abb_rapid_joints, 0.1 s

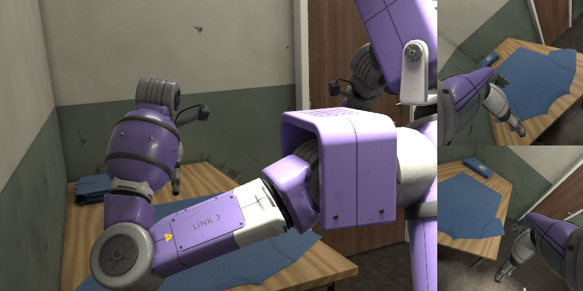R joints 136 16 -74 129 -97 109 -71, 354 30 1139, 0 0 -100, 100 0 0, 96, tips 15 -12 123, 21 106 124, 4 106 125, -13 107 122. L joints 25 67 47 125 79 -105 18, 366 413 1112, 0 0 -100, -100 0 0, 96, tips 15 12 123, 21 -106 124, 4 -106 125, -13 -107 122. Torso joints 426. Base. Camera -445 417 1361, 97 -13 -21, -15 -99 -7
T_ROB_R: MoveAbsJ [135.6,16.1,-73.7,128.7,-96.8,109.3,-71.0], vmax, fine, tool0;
T_ROB_R: g_MoveTo 96.0;
T_ROB_R: Set_thumb [14.9,-12.0,123.1];
T_ROB_R: Set_index [21.1,105.6,124.2];
T_ROB_R: Set_middle [3.9,106.3,125.3];
T_ROB_R: Set_ring [-12.5,106.7,121.6];
T_ROB_L: MoveAbsJ [25.3,66.9,46.6,125.4,78.5,-105.2,18.2], vmax, fine, tool0;
T_ROB_L: g_MoveTo 96.0;
T_ROB_L: Set_thumb [15.1,12.0,123.1];
T_ROB_L: Set_index [21.1,-105.7,124.2];
T_ROB_L: Set_middle [4.0,-106.2,125.3];
T_ROB_L: Set_ring [-12.6,-106.9,121.5];
Set_torso [426.0];
Set_base [0.0,0.0,0.0];

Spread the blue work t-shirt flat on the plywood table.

T_ROB_R: MoveAbsJ [135.5,16.4,-73.7,128.7,-96.9,109.2,-71.2], vmax, fine, tool0;
T_ROB_L: MoveAbsJ [25.4,67.1,46.3,125.4,78.6,-105.0,18.4], vmax, fine, tool0;
Set_base [7.8,-19.7,1.8];
